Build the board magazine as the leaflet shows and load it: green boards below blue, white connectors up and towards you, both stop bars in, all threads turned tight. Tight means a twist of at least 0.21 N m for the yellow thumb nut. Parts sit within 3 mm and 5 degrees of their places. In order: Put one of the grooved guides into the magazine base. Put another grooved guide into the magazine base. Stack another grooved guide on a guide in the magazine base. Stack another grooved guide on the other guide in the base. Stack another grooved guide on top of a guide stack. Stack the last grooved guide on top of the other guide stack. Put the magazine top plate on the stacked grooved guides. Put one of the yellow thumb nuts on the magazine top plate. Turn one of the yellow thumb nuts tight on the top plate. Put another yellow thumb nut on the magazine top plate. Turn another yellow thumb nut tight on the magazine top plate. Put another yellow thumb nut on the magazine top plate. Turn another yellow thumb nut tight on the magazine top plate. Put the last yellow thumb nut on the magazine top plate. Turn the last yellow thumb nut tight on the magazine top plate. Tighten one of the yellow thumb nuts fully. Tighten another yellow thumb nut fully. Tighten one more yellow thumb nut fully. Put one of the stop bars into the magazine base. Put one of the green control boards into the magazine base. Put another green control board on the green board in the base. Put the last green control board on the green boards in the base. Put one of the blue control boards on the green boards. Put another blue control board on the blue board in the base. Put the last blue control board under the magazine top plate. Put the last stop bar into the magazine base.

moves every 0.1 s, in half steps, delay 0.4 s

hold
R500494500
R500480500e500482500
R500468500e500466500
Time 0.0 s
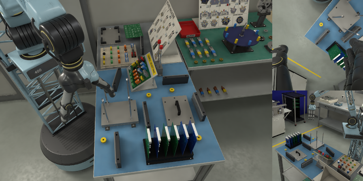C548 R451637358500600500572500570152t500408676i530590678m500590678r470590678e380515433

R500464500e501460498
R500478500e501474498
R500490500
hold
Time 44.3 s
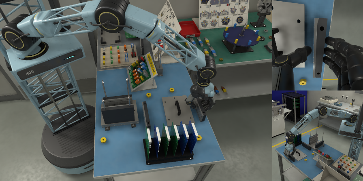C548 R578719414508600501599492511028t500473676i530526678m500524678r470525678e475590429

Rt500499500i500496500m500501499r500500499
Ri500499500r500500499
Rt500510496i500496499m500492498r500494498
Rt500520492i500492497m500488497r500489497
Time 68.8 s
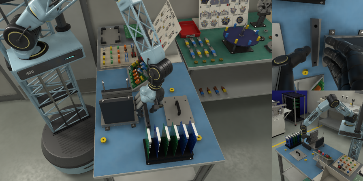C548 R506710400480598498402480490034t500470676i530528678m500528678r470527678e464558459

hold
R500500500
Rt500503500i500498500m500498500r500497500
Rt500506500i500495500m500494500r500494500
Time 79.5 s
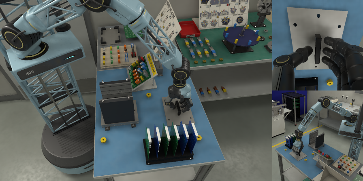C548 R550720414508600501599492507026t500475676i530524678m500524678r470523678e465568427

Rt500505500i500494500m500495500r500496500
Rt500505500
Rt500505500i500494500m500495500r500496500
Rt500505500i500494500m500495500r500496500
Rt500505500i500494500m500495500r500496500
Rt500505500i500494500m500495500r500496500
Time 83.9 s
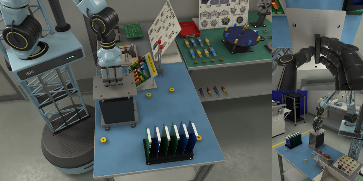C548 R468660409501600491511491401008t500483676i530514679m500515678r470515678e397507454

R498508499
R500506500
R499506502e513504506
R499508502e513504506
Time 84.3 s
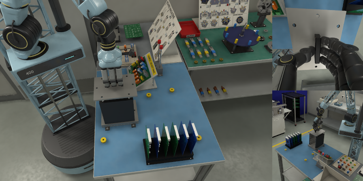C548 R468663410502599490509490401008t500483676i530514679m500515678r470515678e399508454

R499508502
R500508500
R500508500
R500508500
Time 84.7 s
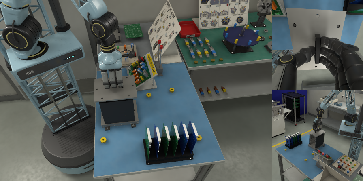C548 R468665409502600490509490401008t500483676i530514679m500515678r470515678e401509454

R500506500
R498502499
hold
hold
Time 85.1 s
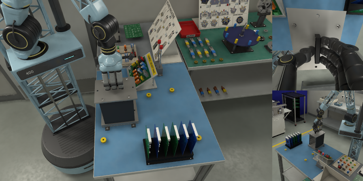C548 R468668410502599490509490401008t500483676i530514679m500515678r470515678e403509454

R500502500t500512495i500492497m500493497r500493497
Rt500499500i500499500m500499500r500499500
Ri500501500m500501500r500501500
hold
R499502502t500500499i500501500m500501500r500501500
Rt500499500i500501500m500501500r500501500
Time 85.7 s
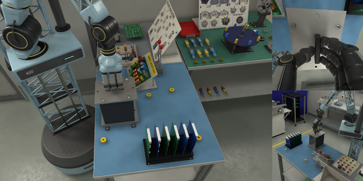C548 R468669409502599490509490401009t500483676i530514679m500515678r470515678e404510454

Rt500495500i500505500m500505500r500505500
Rt500491500i500511499m500510499r500510500
Rt500488500i500512499m500511499r500511500
Rt500488500i500512499m500511500r500512500
Rm500508500
Rr500504500
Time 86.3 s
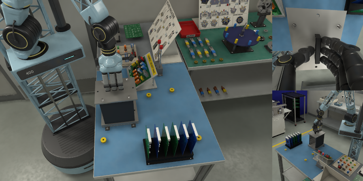C548 R468669410502599490509490401017t500479676i530518679m500519678r470520678e404510454

hold
hold
R500486500
R500460500
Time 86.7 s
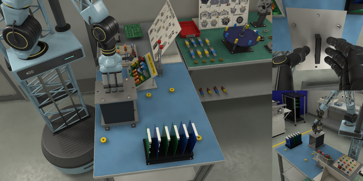C548 R468669410502599490509490401041t500467676i530531678m500531678r470532678e405510454

R497444483503492500500
R496446453507476500500
R498458427510464503500
R498480413511458505500
R494500408511456505500
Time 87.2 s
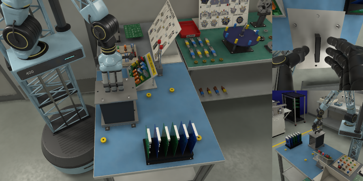C548 R468666410502599490509490401043t500466676i530532678m500532678r470533678e402509454

R493522402511452505500
R493544399513448506500
R492566404513446509500
R491588415512444511500
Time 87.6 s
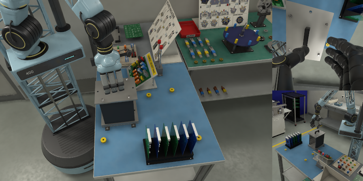C548 R467657397502600496531496405044t500466676i530532678m500532678r470533678e397508448

R490602427509442511500
R489614443509440511500
R490618459507446510500
R490622476504466508500e568574442
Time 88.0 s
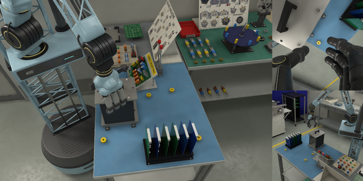C548 R466665378496600505562506422044t500466676i530532678m500533678r470533678e409515432

R490614486e559568458
R493592495
R494562498497500498500
R496530502
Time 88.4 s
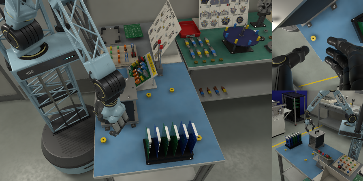C548 R463688365485598509587518454044t500466676i530532678m500533678r470533678e424530414

R499510502
hold
hold
Rt500484500i500493501m500493501r500492501
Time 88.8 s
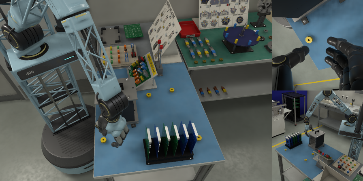C548 R462707363482598509589520459044t500466676i530532678m500533678r470533678e434542406

Rt500476501i500486496m500486496r500486496
Rt500476501i500486496m500486496r500486496
Rt500481499i500486495m500486495r500486495
Ri500489497m500489497r500489497
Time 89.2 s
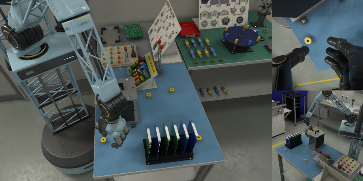C548 R462709363483598508589519459044t500465676i530532678m500532678r470532678e434543406

Ri500490498m500490498r500490498
Rt500497500i500490498m500491498r500490498
Ri500490497m500491497r500490497
Ri500490497m500490497r500490497
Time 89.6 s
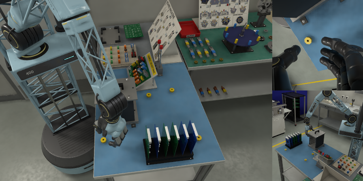C548 R462709363483598508589519459053t500440676i530516674m500516674r470516674e434543406

Rr500493497
Rm500495499
Ri500498499
R497504500t500499500
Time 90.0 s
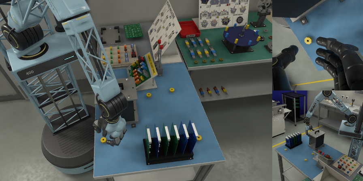C548 R462709363483598508589519459046t500436676i530504671m500505671r470503671e434543406

R493522503
R488544504
R483564507
R479570509
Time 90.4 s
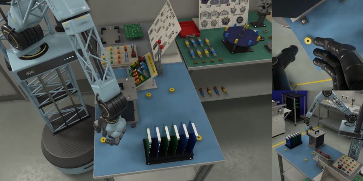C548 R462709363483598508589519459040t500435676i530498669m500498669r470498669e434543406

R480562508
R484548506500500500500
R487534505
R489522505
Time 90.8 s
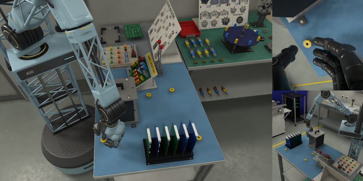C548 R459718364483598508589519459040t500435676i530498669m500498669r470498669e437547403

R493510503
hold
hold
hold
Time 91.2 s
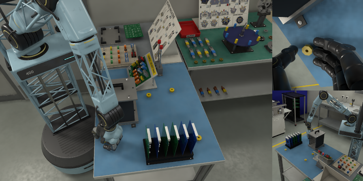C548 R456728365483598508589519459040t500435676i530498669m500498669r470498669e440554399

Rt500509500
Rm500498498
Rt500509500
Rt500509500m500497498
Rt500509500m500499499r500500501
Rt500509500r500499501
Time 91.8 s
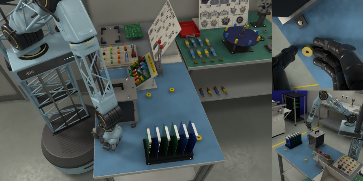C548 R456728366483598508589519459038t500436676i530498669m500498669r470498669e440554398

Rt500509500
Rt500509499
Rt500509499m500498499
Rt500509499m500496498r500500499
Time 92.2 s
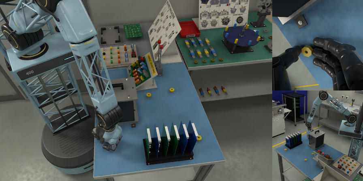C548 R456728366483598508589519459025t500447676i530498669m500496667r470498669e440554398

Rt500509499m500496498r500502500
R500502500500500500500
R500500500m500495497r500501500
R503494500t500509499
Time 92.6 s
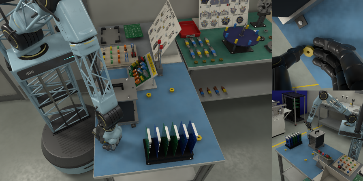C548 R456728366483598508589519459023t500452676i530498669m500499668r470497669e440554398

R507484497
R508468496t500509499
R512454494
R519428491
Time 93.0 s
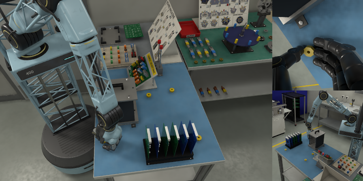C548 R455728366482598508589519459023t500453676i530498669m500499669r470498669e441554398

R524406490t500509499
R523388495500502500500
R515384506
R507384522502506501500
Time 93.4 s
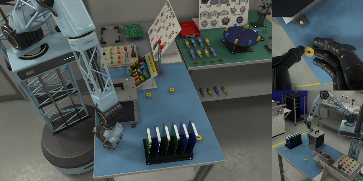C548 R457723365483598508589519459022t500455676i530498669m500500669r470498669e439550400

R501386537500508503500e454432565
R497390549500508503500e449432572
R494396560502508501500e445436571
R490412574502508501500
